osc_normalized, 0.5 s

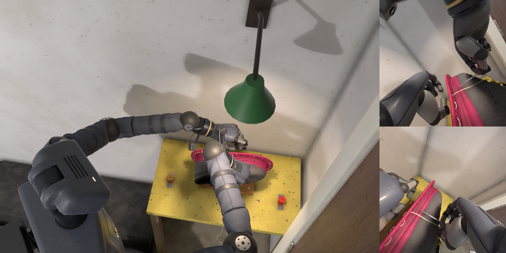R 587 8 216, -2 14 -99, 77 -63 -10, 0, tips 18 39 107, 19 51 108, 7 45 63, -10 43 56, -22 42 51. L 660 91 216, 38 -39 -84, -65 53 -55, 5, tips 18 -32 106, 18 -62 108, 6 -44 74, -10 -40 66, -21 -39 60. Base. Camera 119 -448 1487, 28 47 -83, 87 -50 1

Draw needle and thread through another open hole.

[0.026, 0.037, 0.000, 0.065, -0.057, -0.039, 1.00, 0.000, 0.000, 0.000, 0.000, 0.000, 0.000, 0.000, 0.000, 0.000, 0.000, 0.000, 0.000, 0.000, 0.000, 0.000, 0.000, 0.000, 0.000, 0.000, 0.000, 0.000, 0.89, 0.000, 0.000, 0.000, 0.000, 0.000, 0.000, 0.000, 0.000, 0.000, 0.000, 0.000, 0.000, 0.000, 0.000, 0.000, 0.000, 0.000, 0.000]
